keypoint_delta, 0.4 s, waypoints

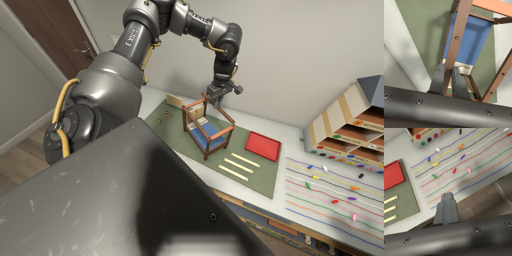R 537 439 -1, 37 82 44, 76 1 -65, 0. L 121 469 493, 0 100 0, -84 0 -54, 15. Base. Head 46 53. Camera 1533, 0 80 60, 100 0 0

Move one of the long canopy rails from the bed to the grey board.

R499499500497501503503501497 L352493489515501507485501496 B500500500
